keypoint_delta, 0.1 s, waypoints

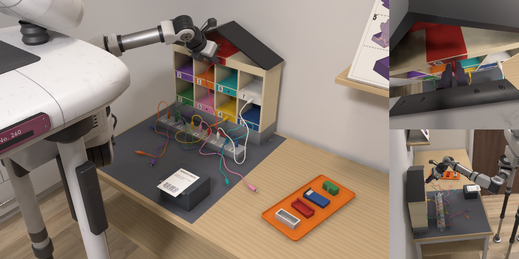R 60 560 1356, 45 71 54, 77 0 -64, 11. Base. Camera 865, -1 53 85, 100 2 0

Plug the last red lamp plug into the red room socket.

R505504508511497495494497509 B501500500
